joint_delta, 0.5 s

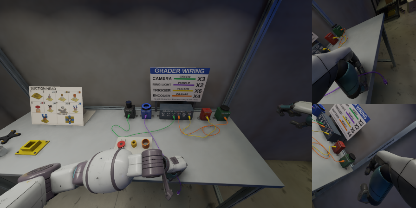R joints 135 99 -117 96 110 -34 -49, 632 -690 1101, 42 -11 -90, 82 48 32, 17, tips 24 32 133, 25 84 135, 9 55 93. L joints 59 34 -74 133 31 -72 33, 421 -90 879, 0 -3 -100, -57 82 -2, 0, tips 24 -46 134, 28 -66 135, 9 -54 93. Torso joints 507. Base. Camera 185 3 1494, 82 3 -57, 4 -100 0

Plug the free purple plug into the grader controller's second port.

R500500500500500500500501t500499500i500500500m500500500 L499500499499499501499501t501492496i501507496m500500497 B500500500
